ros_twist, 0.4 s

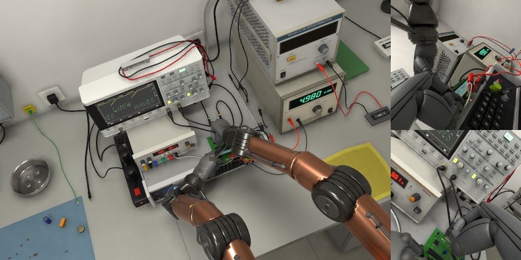R 725 83 167, 24 22 -95, 97 -3 24, 0, tips 24 42 71, 14 42 105, 5 37 67, -8 34 62. L 669 88 111, 42 -64 -65, -35 55 -76, 0, tips 18 -37 67, 15 -39 104, 5 -37 62, -8 -34 55. Camera 62 224 1229, 56 -7 -83, -35 -93 -15

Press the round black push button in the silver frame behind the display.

right_twist: {linear: {x: 0.012, y: 0.001, z: -0.018}, angular: {x: 0.00, y: 0.00, z: 0.00}}
right_gripper: {position: 0.000}
right_thumb: {thumb_x: -0.004, thumb_y: -0.007, thumb_z: -0.002}
right_index: {index_x: 0.000, index_y: 0.000, index_z: 0.000}
right_middle: {middle_x: 0.000, middle_y: 0.002, middle_z: -0.008}
right_ring: {ring_x: 0.001, ring_y: -0.002, ring_z: -0.009}
left_twist: {linear: {x: 0.000, y: 0.000, z: 0.000}, angular: {x: 0.00, y: 0.00, z: 0.00}}
left_gripper: {position: 0.000}
left_thumb: {thumb_x: 0.000, thumb_y: 0.000, thumb_z: 0.000}
left_index: {index_x: -0.002, index_y: -0.001, index_z: -0.001}
left_middle: {middle_x: 0.000, middle_y: 0.000, middle_z: 0.000}
left_ring: {ring_x: 0.000, ring_y: 0.000, ring_z: 0.000}
